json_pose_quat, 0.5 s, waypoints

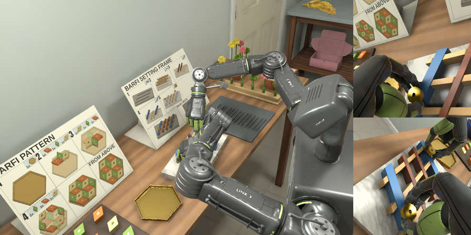R 463 -301 69, -1 -2 -100, -8 100 -1, 19, tips 14 30 123, 24 64 125, 6 63 125, -10 40 63, -21 39 57. L 445 -100 69, -1 1 -100, -96 -28 0, 19, tips 15 -30 124, 24 -64 126, 6 -63 125, -10 -40 62, -21 -40 56. Base. Camera 158 746 932, 29 -75 -59, -95 -32 -7
{"right": {"position": [0.463, -0.301, 0.069], "rotation": [0.003, 0.042, -0.999, 0.007], "gripper": 0.019, "thumb": [0.014, 0.030, 0.123], "index": [0.024, 0.064, 0.125], "middle": [0.006, 0.063, 0.125], "ring": [-0.010, 0.040, 0.063], "little": [-0.021, 0.039, 0.057]}, "left": {"position": [0.445, -0.100, 0.069], "rotation": [0.004, -0.799, 0.602, 0.007], "gripper": 0.019, "thumb": [0.015, -0.030, 0.124], "index": [0.024, -0.064, 0.126], "middle": [0.006, -0.063, 0.125], "ring": [-0.010, -0.040, 0.062], "little": [-0.021, -0.040, 0.056]}, "base": [0.000, 0.000, 0.000]}

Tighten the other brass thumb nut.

{"right": {"position": [0.462, -0.302, 0.070], "rotation": [0.000, -0.420, -0.908, 0.005], "gripper": 0.004, "thumb": [0.017, 0.043, 0.120], "index": [0.022, 0.055, 0.123], "middle": [0.006, 0.054, 0.122], "ring": [-0.010, 0.041, 0.058], "little": [-0.021, 0.039, 0.054]}, "left": {"position": [0.446, -0.099, 0.070], "rotation": [0.000, -0.441, 0.898, 0.004], "gripper": 0.004, "thumb": [0.016, -0.046, 0.119], "index": [0.022, -0.053, 0.123], "middle": [0.006, -0.055, 0.122], "ring": [-0.010, -0.041, 0.058], "little": [-0.021, -0.040, 0.053]}}
